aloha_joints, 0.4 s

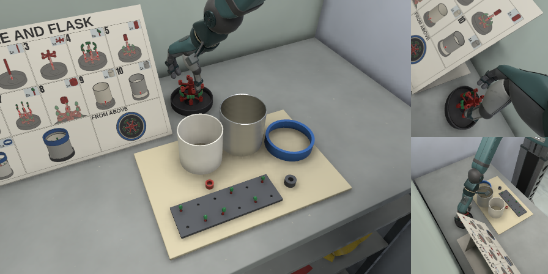R joints -12 68 71 3 -6, 745 154 86, 3 -6 -100, 96 29 1, 65, tips 15 7 124, 21 87 125, 4 87 125. Torso joints 817. Base. Camera 131 447 573, 61 -34 -72, -50 -87 -1
[-0.205, 1.193, 1.245, 0.046, -0.108, 0.67, 0.015, 0.007, 0.124, 0.021, 0.087, 0.125, 0.004, 0.087, 0.125, 0.817, 0.000, 0.000, 0.000]

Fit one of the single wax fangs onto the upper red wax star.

[-0.203, 1.139, 1.277, 0.070, -0.109, 0.67, 0.015, 0.007, 0.124, 0.021, 0.087, 0.125, 0.004, 0.088, 0.125, 0.817, 0.000, 0.000, 0.001]
